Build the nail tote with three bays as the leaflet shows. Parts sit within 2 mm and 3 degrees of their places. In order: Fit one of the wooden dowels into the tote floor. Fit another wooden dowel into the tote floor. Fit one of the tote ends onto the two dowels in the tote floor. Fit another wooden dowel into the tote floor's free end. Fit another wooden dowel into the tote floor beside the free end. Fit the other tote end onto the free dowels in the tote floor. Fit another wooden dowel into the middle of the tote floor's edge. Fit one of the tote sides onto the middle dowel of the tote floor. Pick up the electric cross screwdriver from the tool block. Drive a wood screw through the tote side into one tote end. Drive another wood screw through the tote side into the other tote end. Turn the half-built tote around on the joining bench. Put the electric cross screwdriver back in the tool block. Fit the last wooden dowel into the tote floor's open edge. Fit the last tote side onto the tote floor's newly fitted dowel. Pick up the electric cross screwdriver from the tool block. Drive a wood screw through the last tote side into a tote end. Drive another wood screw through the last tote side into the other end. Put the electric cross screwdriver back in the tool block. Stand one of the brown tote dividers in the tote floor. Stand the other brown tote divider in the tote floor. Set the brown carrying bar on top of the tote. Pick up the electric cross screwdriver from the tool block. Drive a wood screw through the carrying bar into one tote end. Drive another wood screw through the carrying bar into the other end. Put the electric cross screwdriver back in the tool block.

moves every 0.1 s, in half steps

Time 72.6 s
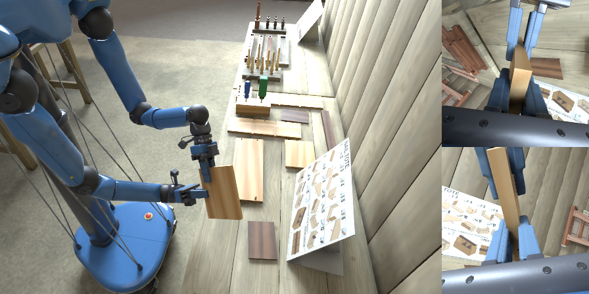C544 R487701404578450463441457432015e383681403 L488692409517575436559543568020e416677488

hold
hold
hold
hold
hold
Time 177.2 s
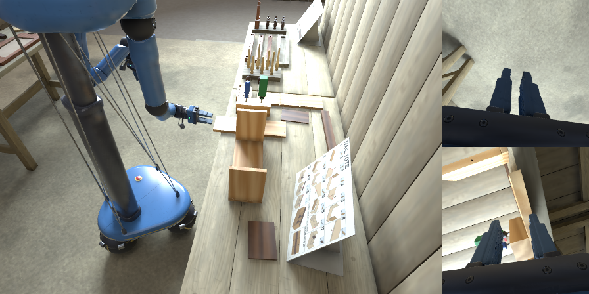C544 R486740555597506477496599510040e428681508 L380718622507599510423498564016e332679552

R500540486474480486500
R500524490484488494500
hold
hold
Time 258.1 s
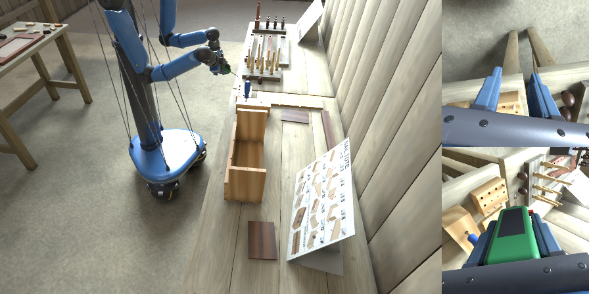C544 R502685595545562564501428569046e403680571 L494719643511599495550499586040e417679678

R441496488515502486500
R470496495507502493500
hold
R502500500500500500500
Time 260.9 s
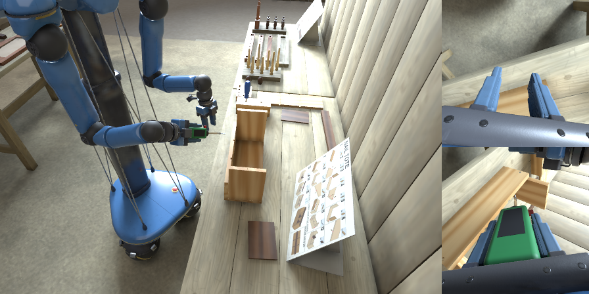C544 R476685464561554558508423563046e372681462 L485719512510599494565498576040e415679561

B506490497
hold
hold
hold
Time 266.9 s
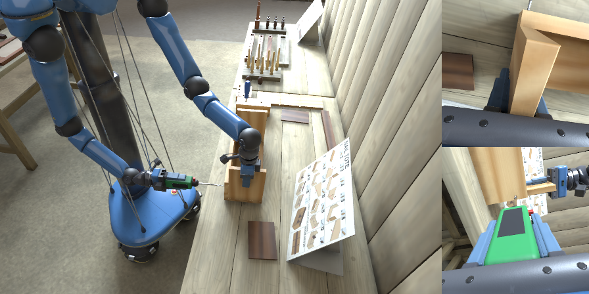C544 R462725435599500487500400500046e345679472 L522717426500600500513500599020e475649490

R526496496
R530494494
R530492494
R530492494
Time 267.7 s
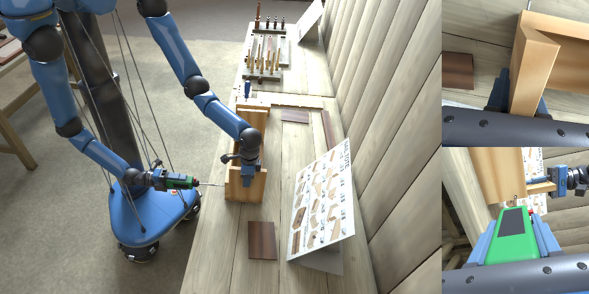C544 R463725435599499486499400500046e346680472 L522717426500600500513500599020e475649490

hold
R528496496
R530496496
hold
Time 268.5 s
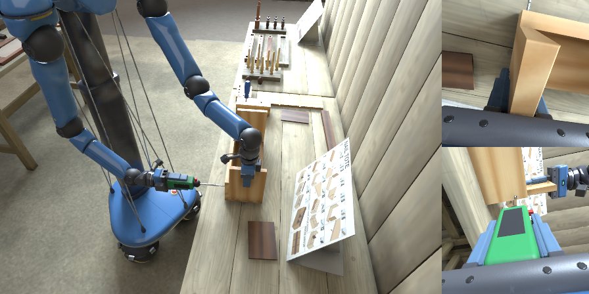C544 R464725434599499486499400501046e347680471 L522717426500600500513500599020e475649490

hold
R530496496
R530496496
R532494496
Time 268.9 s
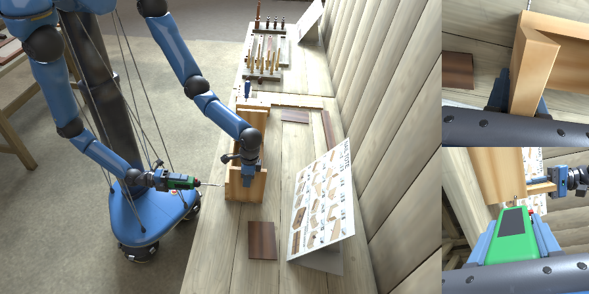C544 R464725434599499486499400501046e348680471 L522717426500600500513500599020e475649490

hold
hold
hold
R530496496
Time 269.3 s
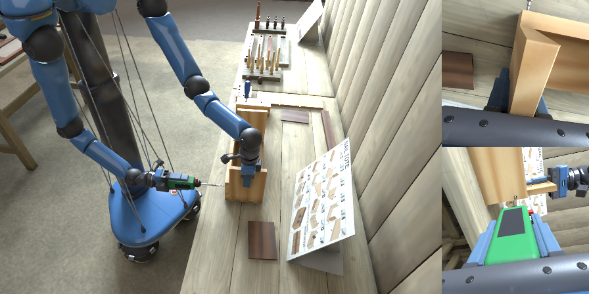C544 R465725434599499486499400501046e348680471 L522717426500600500513500599020e475649490

R532496496
hold
hold
R530494496
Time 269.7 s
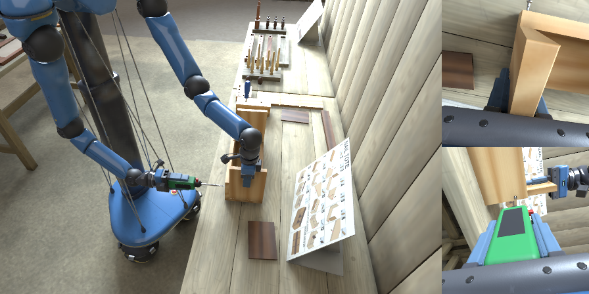C544 R465725434599499486499400501046e348680471 L522717426500600500513500599020e475649490

R532494496
hold
hold
hold
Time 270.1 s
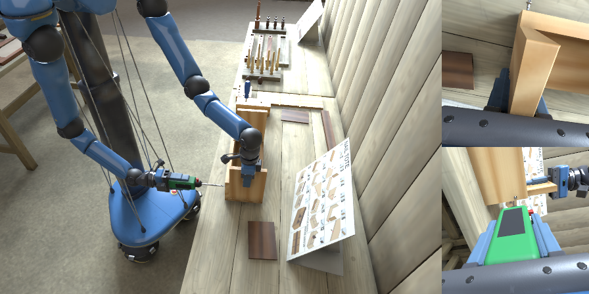C544 R465725434599499486499400501046e348680470 L522717426500600500513500599020e475649490

R532496496
hold
hold
R530494496
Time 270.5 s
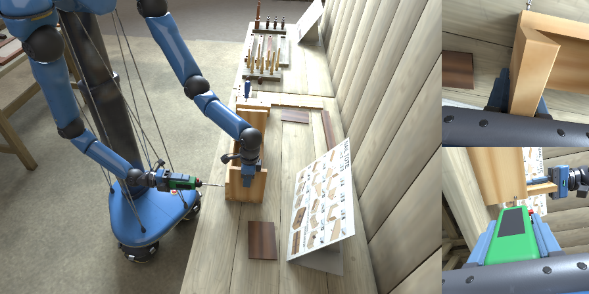C544 R466725434599499486499400501046e349680470 L522717426500600500513500599020e475649490

R532494496
hold
hold
hold
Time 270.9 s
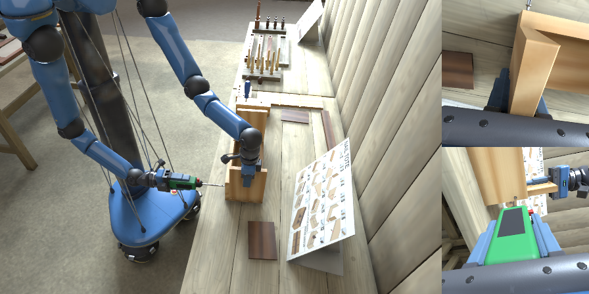C544 R466725434599499486499400501046e349680470 L522717426500600500513500599020e475649490

R530496496
R532496496
hold
hold
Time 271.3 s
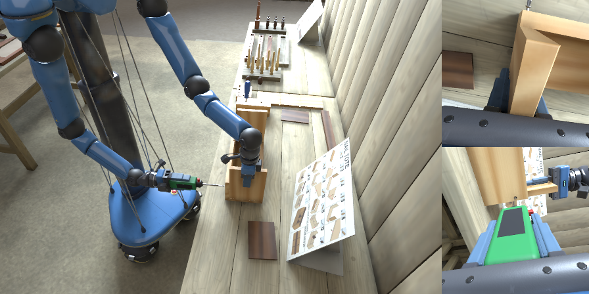C544 R466725434599499486499400501046e349680470 L522717426500600500513500599020e475649490

hold
R532494496
hold
hold
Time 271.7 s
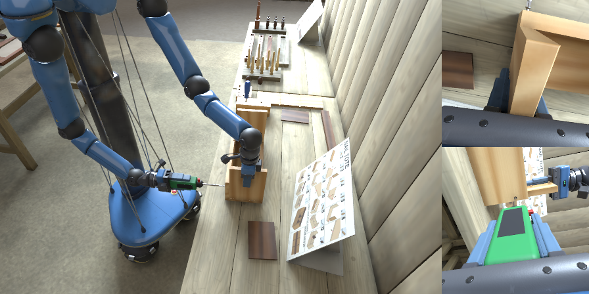C544 R467725434599499486499400502046e349680470 L522717426500600500513500599020e475649490

R532494496
hold
hold
R532496496
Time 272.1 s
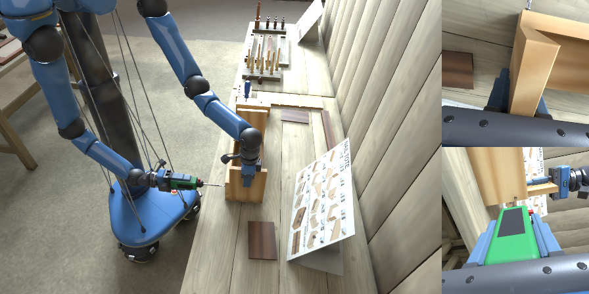C544 R467725434599499486499400502046e349680470 L522717426500600500513500599020e475649490

hold
R532494496
R532494496504498502500
hold
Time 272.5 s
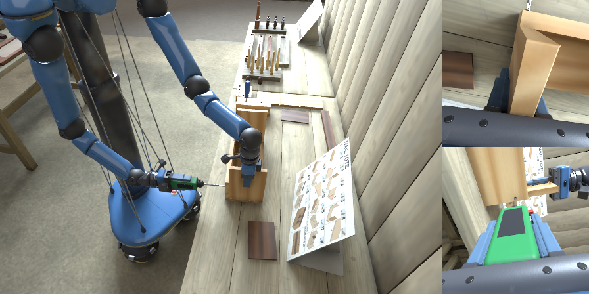C544 R467725434599499486499400502046e350680470 L522717426500600500513500599020e475649490

hold
hold
hold
R530496496
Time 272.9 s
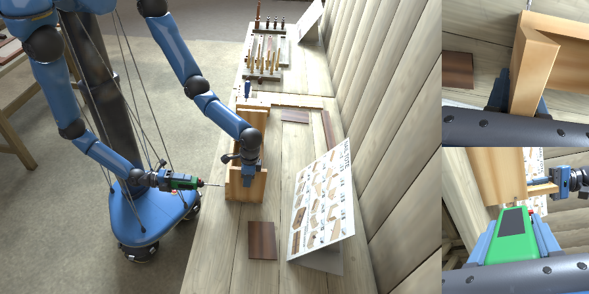C544 R468725434599499486499400502046e350680469 L522717426500600500513500599020e475649490

R532496496
hold
hold
hold
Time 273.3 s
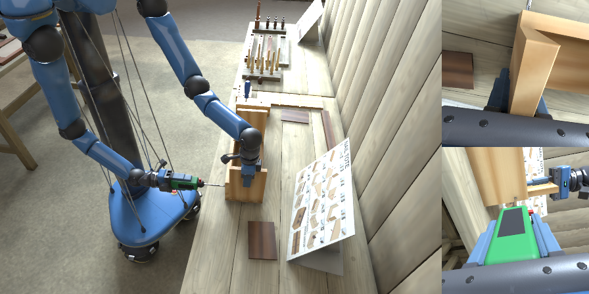C544 R468725434599499486499400502046e350680469 L522717426500600500513500599020e475649490

R532494496
hold
hold
hold
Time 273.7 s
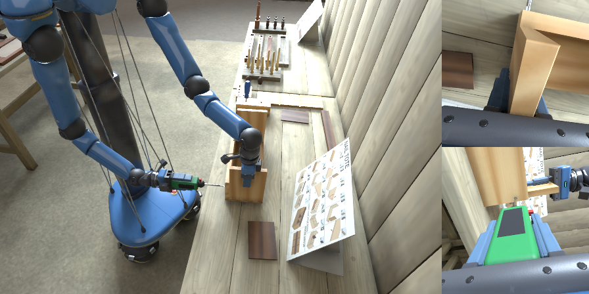C544 R468725434599499486499400502046e350681469 L522717426500600500513500599020e475649490

R532496496
hold
hold
R510494500 L486516500
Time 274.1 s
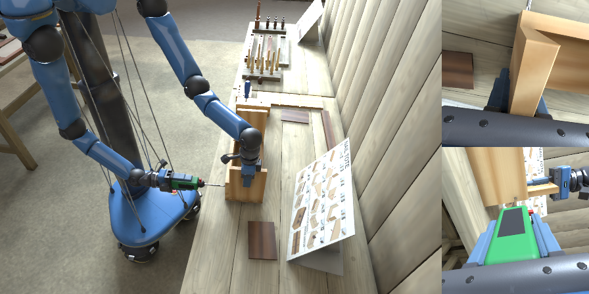C544 R468725434599499486499400502046e350681469 L522717426500600500513500599020e475649490

R488494502 L488512500
R468498506 L492506500500502500500
R454498508 L496502502
R468498504 L498500500
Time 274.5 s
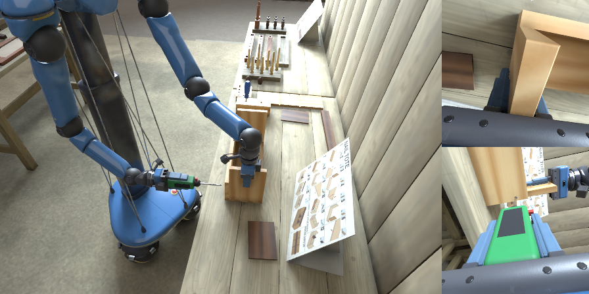C544 R463724435599500487500400500046e345679472 L522717426500600500513500599020e474650490

hold
hold
hold
hold
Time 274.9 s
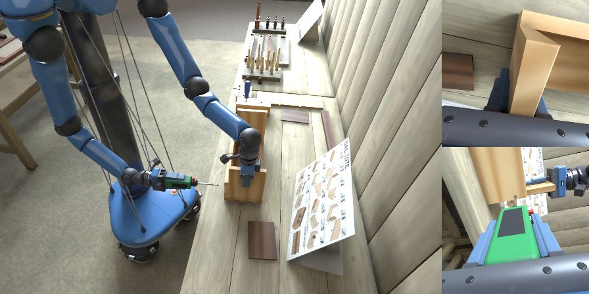C544 R461724435599500487500400500046e345679473 L522717426500600500514500599020e474650490

R498498500
R498498498
R498500498
hold
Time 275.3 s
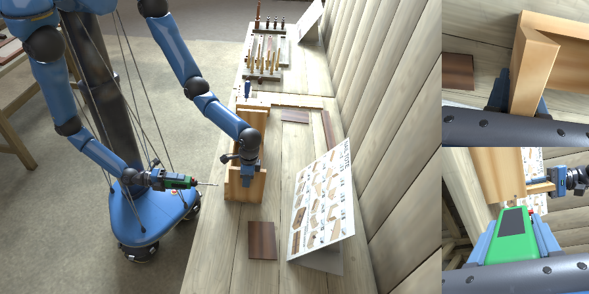C544 R461725435599500487500400500046e345679473 L522717426500600500514500599020e474650490

hold
hold
L500500500500500500520
hold
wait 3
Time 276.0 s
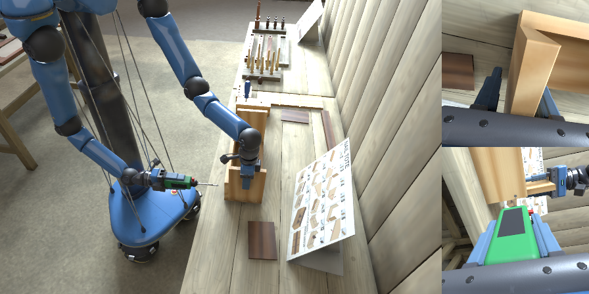C544 R461725435599500487500400500046e345679473 L522717426500600500514500599040e474650490

hold
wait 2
R494498500 L498464502
R490498502 L500426502
R488498502 L500400500
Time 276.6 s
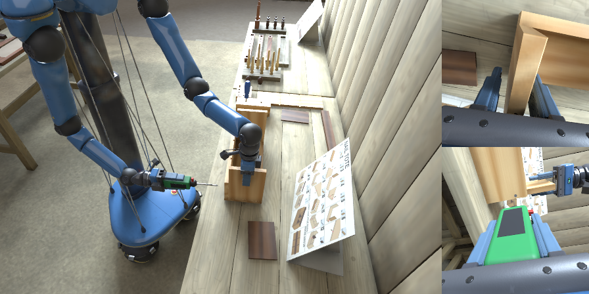C544 R460725435599500487500400500046e344679474 L522709426500600500514500599040e474651491

R486498502 L498396502
R486498502496500502500 L498422502
R486498504490496506500 L500456500
R482498506480490512500 L502482500
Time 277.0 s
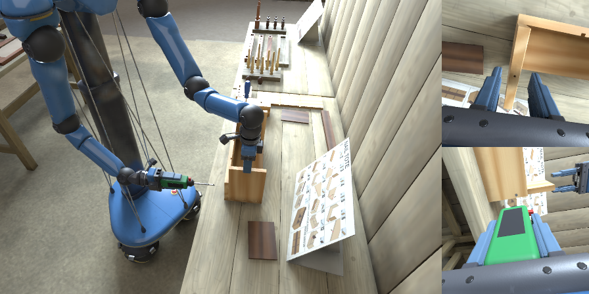C544 R457724435599502488502400503046e342678476 L522693426500600500514500599040e475649489

R474500506470486520500
R470500506466484526500
R468500508466482530500
R470500508468478534500
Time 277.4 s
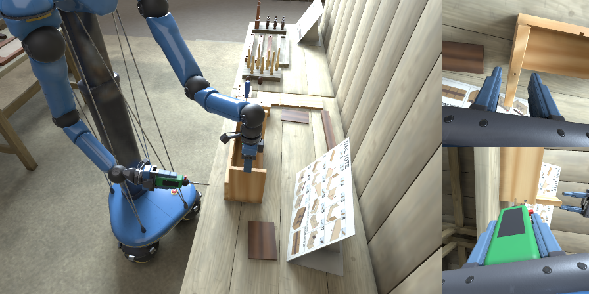C544 R451725437598519498519406528046e339676484 L522692426499600500514500599040e475649489

R472502504470474538500
R468506498474474544500
R460508494478474552500
R450508484478476556500
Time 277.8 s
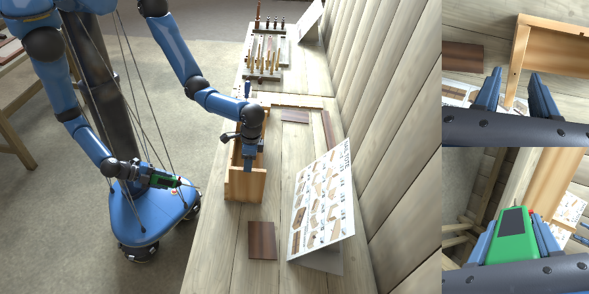C544 R443726437585551510540424551046e341675488 L522692426500600500514500599040e475649489

R440506472476480560500
R430500465477484562500
R422494457477486562500
R414482449475488564500
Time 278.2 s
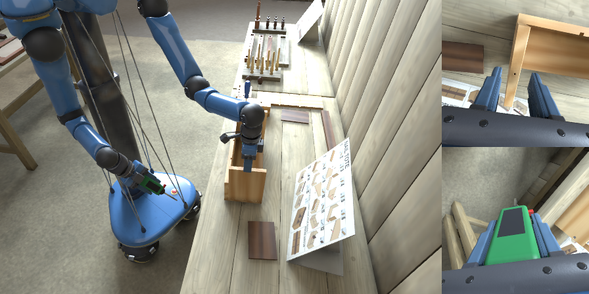C544 R428726429552585507561458567046e344677485 L522692426500600500514500599040e475649489

R408470447473488562500
R414466453476490554500
R428466463482492544500
R456476478490494528500
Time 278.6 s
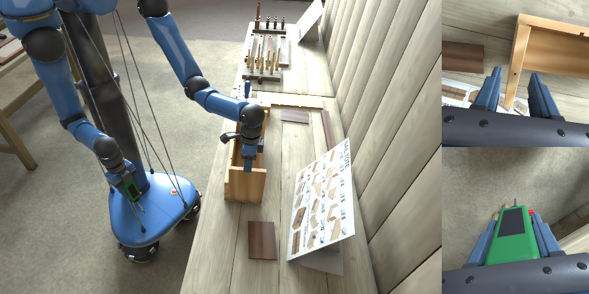C544 R409720419514599493566496575046e348679480 L522692426500600500514500599040e475649489

R484488494496496512500
R500498500
hold
hold
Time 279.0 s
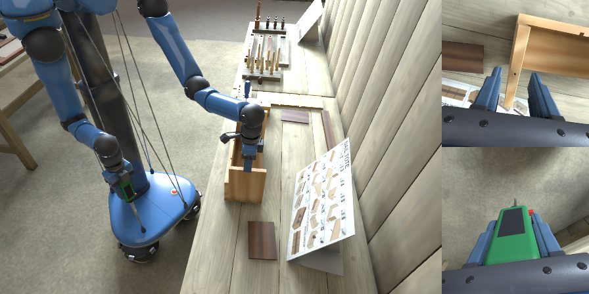C544 R407719418508599491565501576046e348679479 L522692426500600500514500599040e475649489

hold
hold
R500498502
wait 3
R500490502e500494498 L498492500e498494500
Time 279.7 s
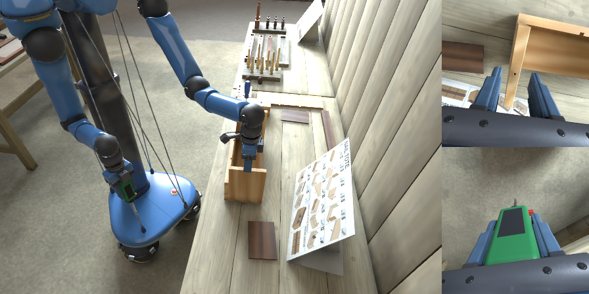C544 R407719418509599491564501576046e348679479 L522692426500600500514500599040e475649489

R500476502e500478498 L498478500e498480500
R500462500e502464498 L500462500e500464500
R500456500e502458498 L500456502e500458500
R500460502e500460500 L500462502e500462502
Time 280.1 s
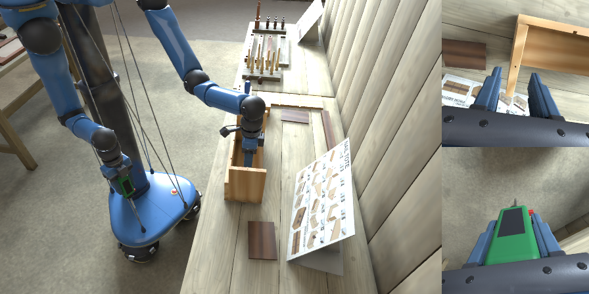C544 R408711418509599491564501576046e349673479 L522684426500600500514500599040e475642489

R500474502e500472500 L500478502e498474502
L500492500
R500498500
hold
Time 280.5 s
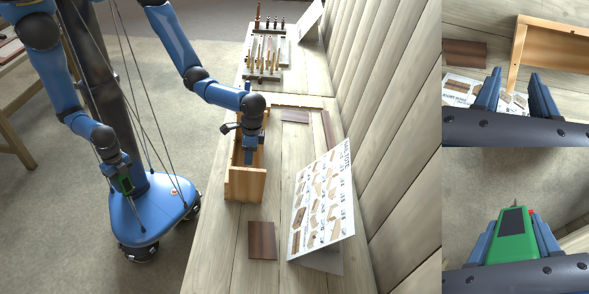C544 R408709418509599491564501576046e348669479 L522682426500600500514500599040e475639489

hold
hold
L510512522494518492500
L522528544490536484500
L527540568492550480500
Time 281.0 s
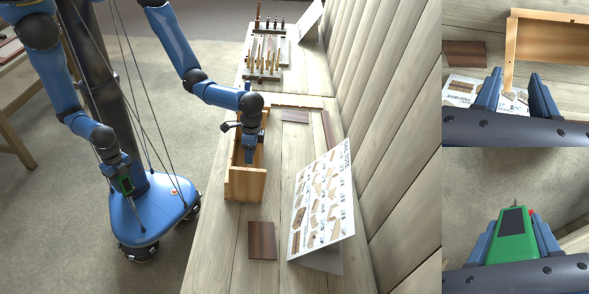C544 R408709418509599491564501576046e348669479 L524685431505600496527502596040e473645495

L525544582494560478500
L513548586496566482500
L499546580500566488500
L485544568506568494500
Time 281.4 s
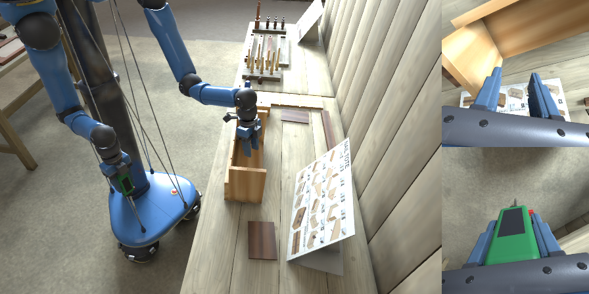C544 R408709418509599491564501576046e348669479 L527695448514598488568499573040e466659512

L474542558508568496500
L466540556510568500500
L456540556514568504500
L450540560516566506500
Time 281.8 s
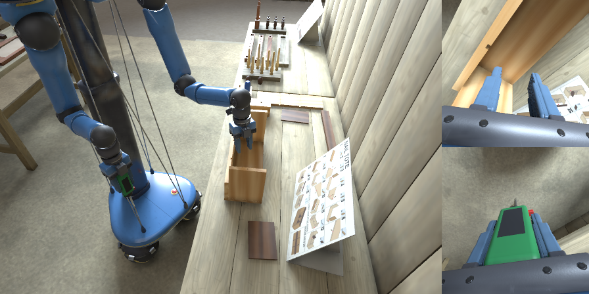C544 R408709418509599491564501576046e348669479 L520704461508599489596495529040e459665521

L447538564516562506500
L450532558516554506500
L460526544514540506500
L478514524508522504500
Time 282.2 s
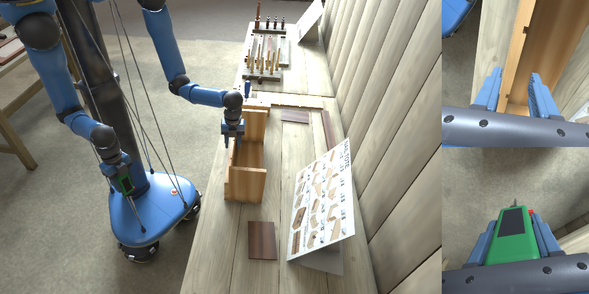C544 R408709418509599491564501576046e348669479 L510712473501600499599499489040e452668528

hold
hold
hold
L500530500
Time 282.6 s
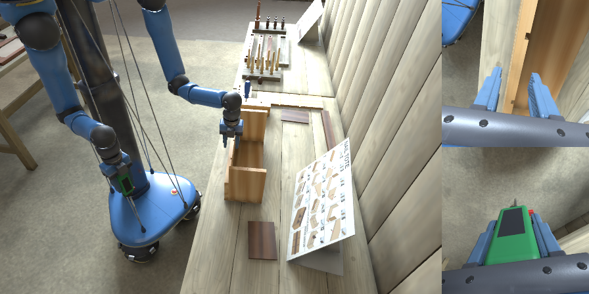C544 R408709418509599491564501576046e348669479 L509712474500600500599499486040e451668528

L500564500500500502500
L498586500
L500590498
L500572500
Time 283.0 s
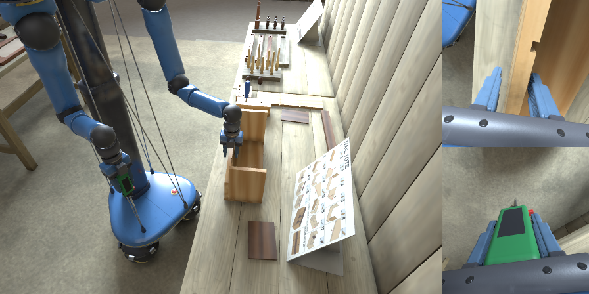C544 R408709418509599491564501576046e348669479 L509729474499600500599501486040e451668529

L500544500
L500520500
hold
hold
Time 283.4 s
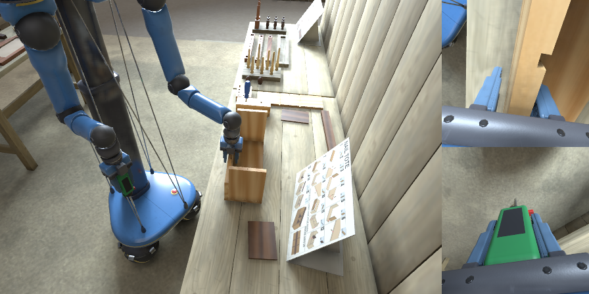C544 R408709418509599491564501576046e348669479 L509736474500600500599500486040e451668529

L498500500500500500460
hold
hold
hold
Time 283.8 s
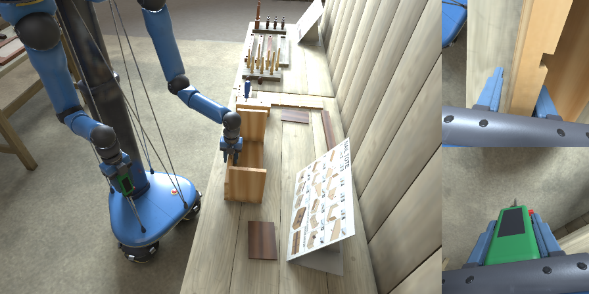C544 R408709418509599491564501576046e348669479 L509736474500600500599500486029e451668529

hold
hold
L500498502
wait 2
L498486500500498498500
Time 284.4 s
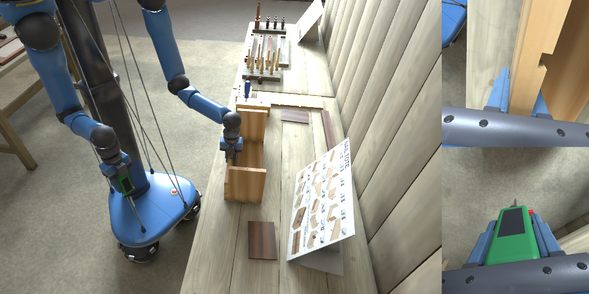C544 R408709418509599491564501576046e348669479 L509736474500600500599500486020e451668529

L494476496498492498500
L490474486498480496500
L482480478498468494500
L480488474500458494500
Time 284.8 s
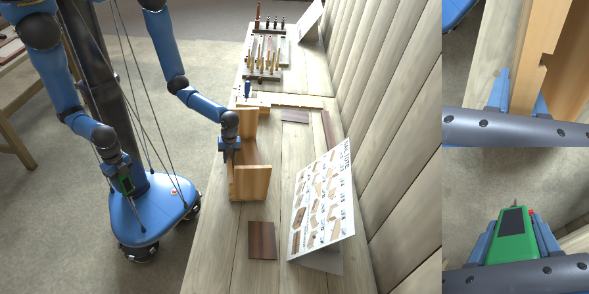C544 R408709418509599491564501576046e348669479 L505733471499600499600501507020e450669529

L486484468500452496500
L494484466500448496500
L500488466500448496500
L506492470502448496500
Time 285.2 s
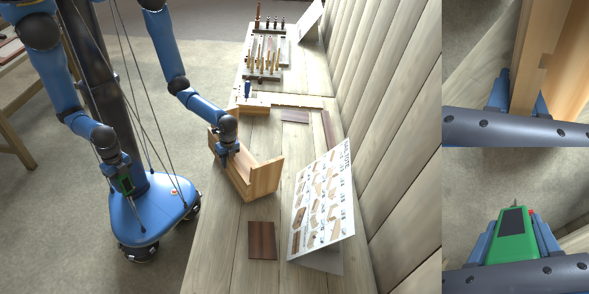C544 R408709418509599491564501576046e348669479 L504732463499600499588501547020e451667525

L510490470502450496500
L514490474502448496500
L518490476502448496500
L522492480502448496500
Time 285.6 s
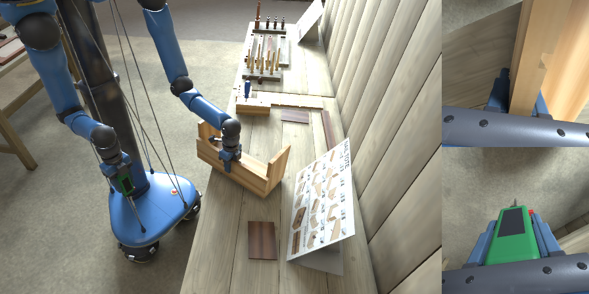C544 R408709418509599491564501576046e348669479 L508732457499600499561501579020e456665519

L526490482504448498500
L528490486504448498500
L532490488504448498500
L534492494504448498500
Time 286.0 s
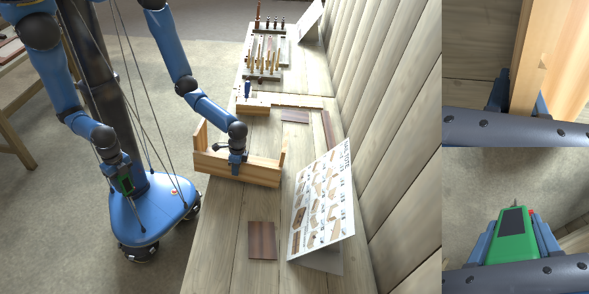C544 R408709418509599491564501576046e348669479 L514732454499600499523501597020e461662514

L536490496504450498500
L536490500504448500500
L538490504504448500500
L538490508504448500500
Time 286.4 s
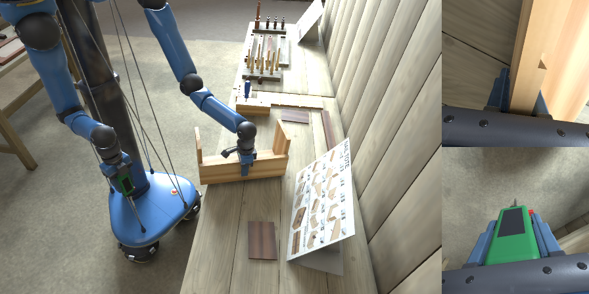C544 R408709418509599491564501576046e348669479 L523733454500600499480501598020e467658511

L540490512504448500500
L538490514504448502500
L538490518504448502500
L538490522504448502500
